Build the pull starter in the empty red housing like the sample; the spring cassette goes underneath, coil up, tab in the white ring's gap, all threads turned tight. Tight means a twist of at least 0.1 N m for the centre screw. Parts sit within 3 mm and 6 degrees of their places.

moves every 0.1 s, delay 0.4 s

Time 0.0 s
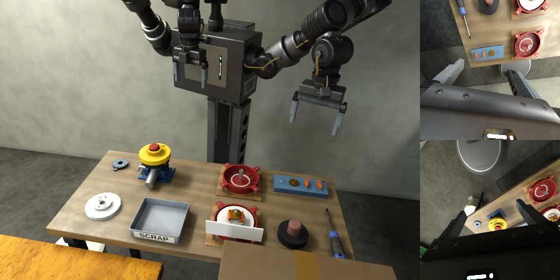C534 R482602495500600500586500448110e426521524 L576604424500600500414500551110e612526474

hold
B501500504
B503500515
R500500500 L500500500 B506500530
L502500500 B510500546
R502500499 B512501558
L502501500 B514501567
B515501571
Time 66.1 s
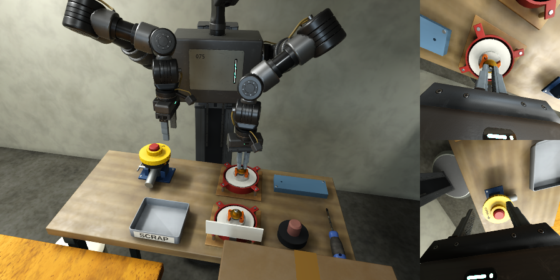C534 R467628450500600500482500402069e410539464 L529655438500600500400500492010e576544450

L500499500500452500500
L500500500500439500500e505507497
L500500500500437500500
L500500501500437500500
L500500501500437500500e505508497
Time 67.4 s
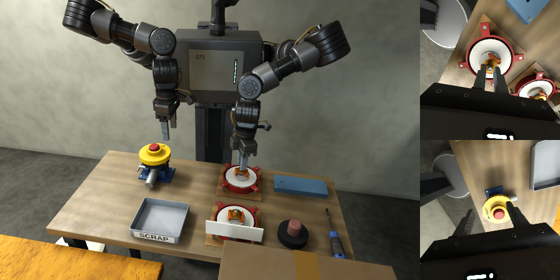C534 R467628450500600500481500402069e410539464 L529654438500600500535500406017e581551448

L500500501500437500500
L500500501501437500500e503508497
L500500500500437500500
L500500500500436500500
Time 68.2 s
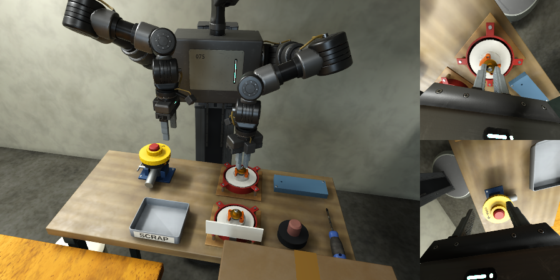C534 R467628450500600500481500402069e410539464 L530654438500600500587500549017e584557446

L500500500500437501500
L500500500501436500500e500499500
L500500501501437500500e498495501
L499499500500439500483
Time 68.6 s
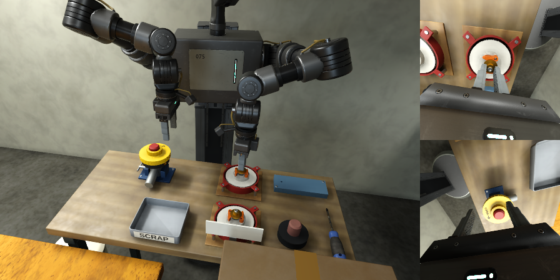C534 R467628450500600500482500402069e410539464 L530654438500600500519500598017e585561445

L500500501500451500500
L500500500500466500500e501501500
hold
L500500501500500500500
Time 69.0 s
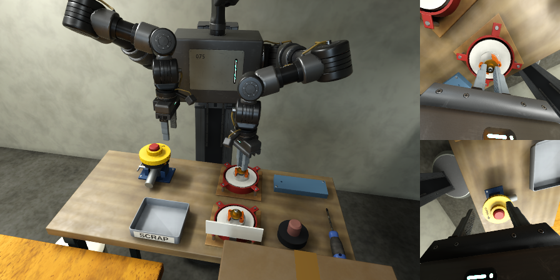C534 R467628450500600500482500402069e410539464 L530654438500600500438500578017e585561445

L500500501500525500500
L500500501500548500500
L500500501500561500500
L500500500500563500500e497492502
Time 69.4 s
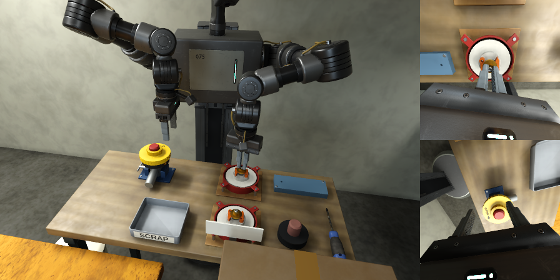C534 R467628450500600500482500402069e410539464 L529654438500600500408500538009e585561445

L500500500500563500500
L500500500500563500500
L500500500499563500500e496491503
L500500500499563500500
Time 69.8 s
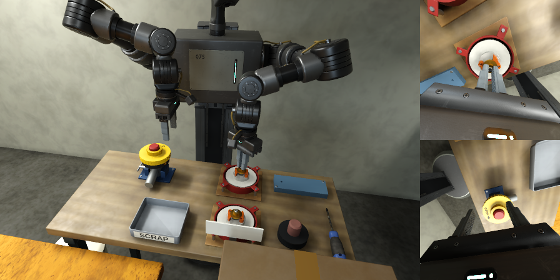C534 R467628450500600500481500402069e410539464 L529654438500600500439500579009e585560445

L500500500499563500500
L500500500500563500500e496491503
L500500500500563500500
L500500500499563500500
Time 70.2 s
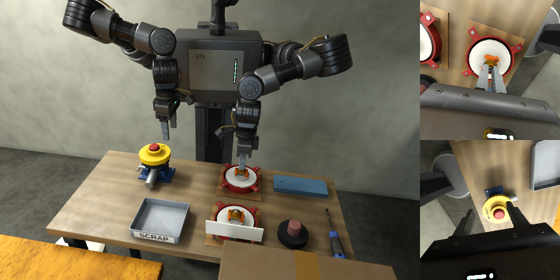C534 R467628450500600500481500402069e410539464 L529654438500600500520500598009e584557446

L500500500499563500500
L500500500499563500500e495491503
L500500500500563500500
L500500500500563500500
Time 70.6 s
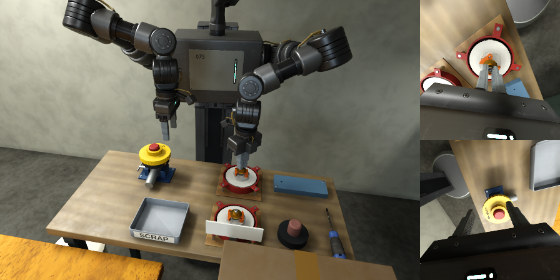C534 R467628450500600500482500402069e410539464 L529654438500600500587500549009e583554447

L500500500500563500500e494491504
L500500500499564500500
L499500500499563500500
L499499500500563500500
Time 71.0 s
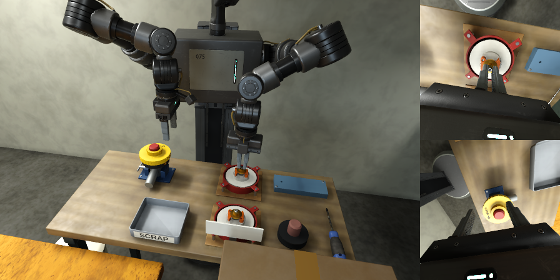C534 R467628450500600500481500402069e410539464 L530654438500600500594500466009e581551448

L499499500500563500500
L499499500500563500500e500499500
L499499500500563500500
L499499500500563500500
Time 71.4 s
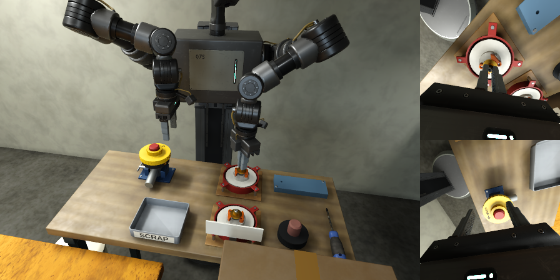C534 R467628450500600500482500402069e410539464 L530654438500600500535500406009e579548449

L499499500500564500500
L499499501500561500500
L500499501500551500500
L500499501500538500500e496493503
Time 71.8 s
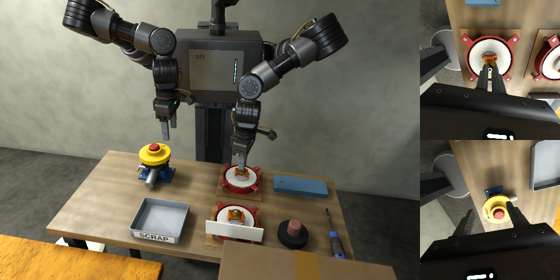C534 R467628450500600500482500402069e410539464 L530654438500600500453500412009e578547449

L500499501500521500500
hold
hold
L500499501500500500500
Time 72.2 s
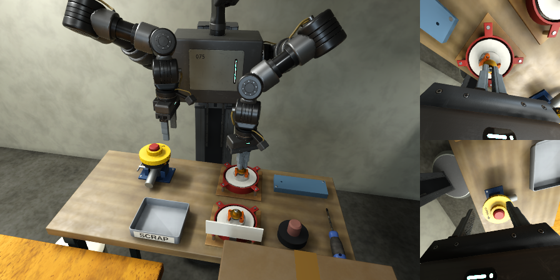C534 R467628450500600500482500402069e410539464 L530654438500600500404500473009e576545450

hold
L500499501500499500510
L500499501500497500508
L500499501500484500500
L500499500500462500500
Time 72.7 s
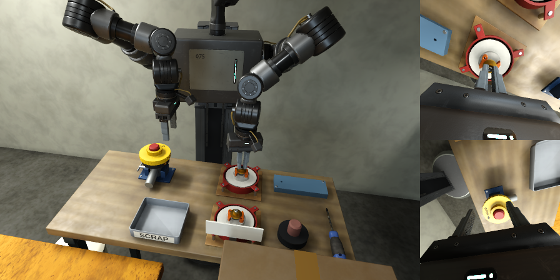C534 R467628450500600500481500402069e410539464 L530654438500600500400500492009e575543451

L500500500500445500500
L500501499500437501500e506507497
L500500500500436501500
L500500500500436500500
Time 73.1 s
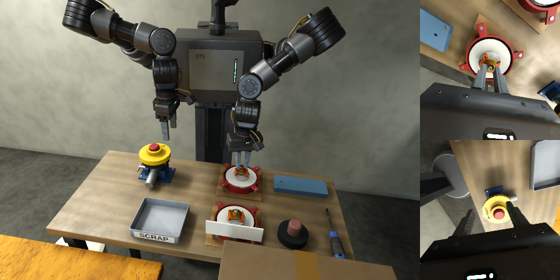C534 R467628450500600500482500402069e410539464 L529654438500600500402500478017e576544451

L500500501501436500500
L500500500500437500500e505508497
L500500500500437500500
L500500500500437500500
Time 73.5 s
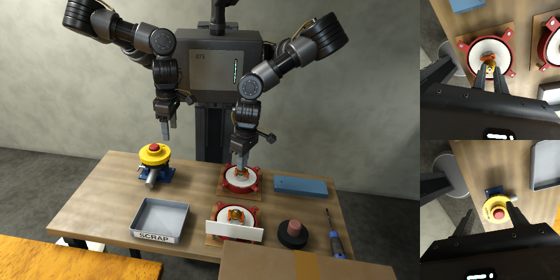C534 R467628450500600500482500402069e410539464 L529654438500600500451500413017e578546450

L500500500500437500500e505507497
L500500500500437500500
L500500500500436500500
L500500500500436500500e505508497
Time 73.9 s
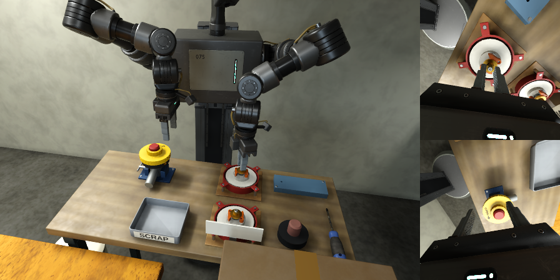C534 R467628450500600500482500402069e410539464 L529654438500600500535500406017e580550448

L500500500500436500500
L500500501500437500500e503506498
L500500501500436500500
L500499500500437500500
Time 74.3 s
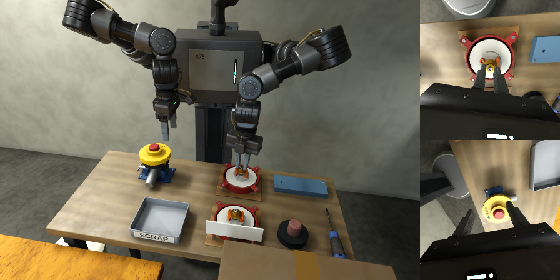C534 R467628450500600500481500402069e410539464 L529654438500600500594500466017e582553447

L500500500500436500500e503506498
L500500500500436501500
L500500500500436500500
L500500500501437500500
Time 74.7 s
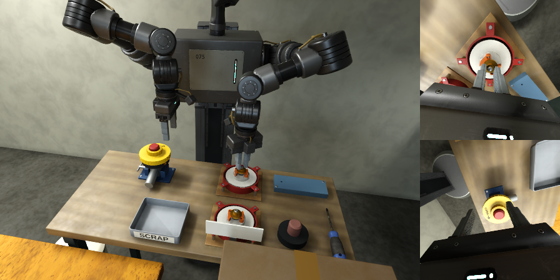C534 R467628450500600500482500402069e410539464 L529654438500600500587500549017e584556446

L500500500501437500500e502507498
L500500500500436500500
L500500500500436500500
L500500501500436500500e498496501
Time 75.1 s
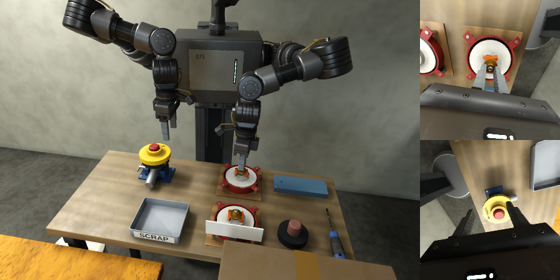C534 R467628450500600500482500402069e410539464 L529654438500600500519500598017e585559445

L500500500500445500483
L500499500500458500500e499495501
L500500501500475500500
L500500500500491501500
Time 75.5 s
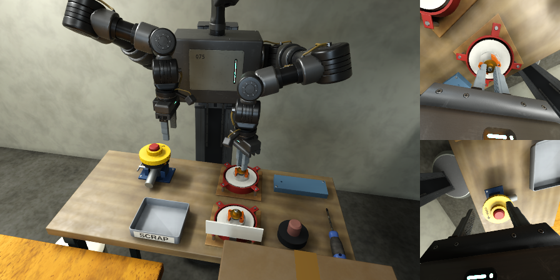C534 R467628450500600500482500402069e410539464 L529654438500600500437500578017e586563444

L500500501500513500500
L500500501500538500500
L500500501500556500500e498493502
L500500500500562500500
